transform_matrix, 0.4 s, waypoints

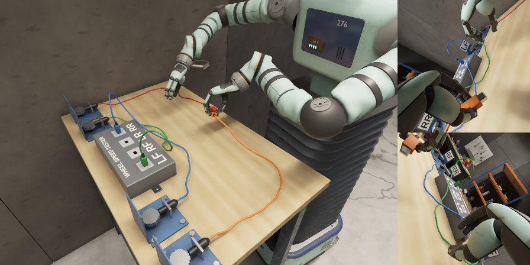R 496 -278 101, 38 3 -92, 70 64 31, 30, tips 12 18 104, 18 60 105, 4 60 106. L 422 -104 100, 32 6 -95, -90 35 -28, 13, tips 13 -25 104, 18 -51 105, 4 -51 105. Base. Camera 765 490 546, -34 -71 -61, -89 46 -3
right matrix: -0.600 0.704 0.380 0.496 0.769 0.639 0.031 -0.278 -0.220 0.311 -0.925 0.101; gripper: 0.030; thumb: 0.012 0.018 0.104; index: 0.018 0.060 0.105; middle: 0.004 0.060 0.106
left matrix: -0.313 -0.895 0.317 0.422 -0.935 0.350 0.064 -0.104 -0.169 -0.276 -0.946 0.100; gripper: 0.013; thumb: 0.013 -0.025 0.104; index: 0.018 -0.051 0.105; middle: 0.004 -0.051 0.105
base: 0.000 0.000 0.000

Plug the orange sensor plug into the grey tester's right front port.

right matrix: -0.600 0.704 0.379 0.496 0.769 0.639 0.032 -0.277 -0.220 0.311 -0.925 0.101; thumb: 0.012 0.017 0.104; middle: 0.004 0.061 0.105
left matrix: -0.444 -0.704 0.554 0.496 -0.746 0.633 0.206 -0.103 -0.496 -0.322 -0.807 0.127; gripper: 0.000; thumb: 0.014 -0.040 0.100; index: 0.017 -0.042 0.102; middle: 0.004 -0.046 0.102
